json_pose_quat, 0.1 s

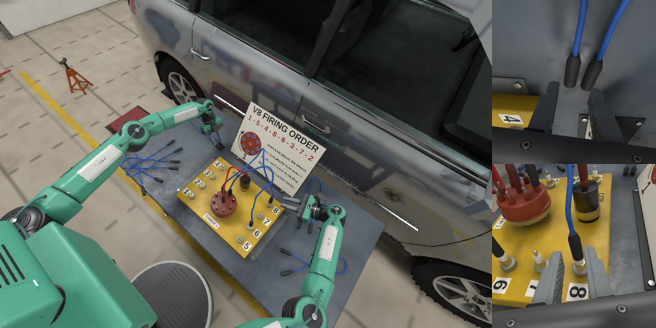R 720 -212 138, -22 90 -38, 97 24 0, 22. L 805 279 54, -6 -41 -91, 99 -15 1, 32. Base. Camera 305 -279 1023, 43 30 -85, 64 -76 6
{"right": {"position": [0.720, -0.212, 0.138], "rotation": [0.438, -0.512, -0.653, -0.346], "gripper": 0.022}, "left": {"position": [0.805, 0.279, 0.054], "rotation": [0.139, 0.742, 0.636, -0.158], "gripper": 0.032}, "base": [0.000, 0.000, 0.000]}

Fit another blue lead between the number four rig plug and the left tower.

{"right": {"position": [0.720, -0.211, 0.137], "rotation": [0.438, -0.513, -0.653, -0.345]}, "left": {"position": [0.805, 0.278, 0.054], "rotation": [0.139, 0.743, 0.635, -0.158]}}
